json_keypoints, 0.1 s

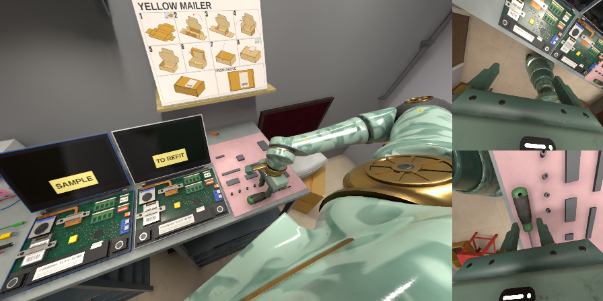R 264 -342 66, 1 5 -100, 97 -24 0, 36. L 401 284 379, 0 0 -100, 0 -100 0, 110. Base. Head -36 46. Camera 111 -48 586, 56 -41 -72, -59 -81 0
{"right": {"points": [261.8, -348.4, 185.3, 236.4, -335.2, 65.5, 290.8, -348.6, 65.6]}, "left": {"points": [400.8, 283.9, 499.3, 400.9, 218.8, 379.4, 400.7, 348.8, 379.3]}, "base": [0.0, 0.0, 0.000], "head": [-0.627, 0.803]}

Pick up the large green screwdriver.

{"right": {"points": [253.7, -365.2, 182.9, 228.4, -351.5, 63.1, 282.6, -366.0, 63.1]}, "left": {"points": [401.4, 284.3, 499.0, 401.5, 219.2, 379.0, 401.3, 349.2, 378.9]}, "head": [-0.624, 0.803]}
